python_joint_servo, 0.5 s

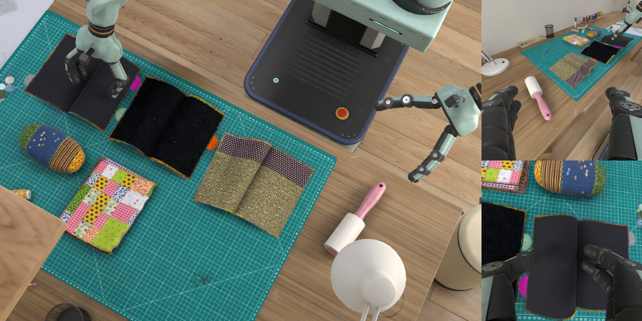R joints 10 39 -17 98 -8 16 62, 678 -453 54, 39 -4 -92, 3 -100 6, 77, tips 0 -50 177, 15 50 178, -15 49 178. L joints 22 11 -13 139 74 47 -80, 506 280 195, 63 -53 -56, -65 -76 0, 152, tips 0 92 176, 15 -90 178, -15 -90 178. Torso joints 462. Camera 1104 143 1377, -30 -12 -95, -48 88 4
right.servo_j([0.176, 0.679, -0.293, 1.717, -0.135, 0.285, 1.089])
right.gripper.move(0.077)
right.move_thumb(0.000, -0.050, 0.177)
right.move_index(0.015, 0.050, 0.178)
right.move_middle(-0.015, 0.049, 0.178)
left.servo_j([0.388, 0.197, -0.221, 2.429, 1.298, 0.818, -1.396])
left.gripper.move(0.152)
left.move_thumb(0.000, 0.092, 0.176)
left.move_index(0.015, -0.090, 0.178)
left.move_middle(-0.015, -0.090, 0.178)
torso.move(0.462)

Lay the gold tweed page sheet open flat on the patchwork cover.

right.servo_j([0.205, 0.724, -0.276, 1.715, -0.115, 0.228, 1.092])
right.gripper.move(0.068)
right.move_thumb(0.000, -0.045, 0.177)
right.move_index(0.015, 0.044, 0.178)
right.move_middle(-0.015, 0.044, 0.178)
left.move_thumb(0.000, 0.092, 0.177)
left.move_index(0.015, -0.089, 0.179)
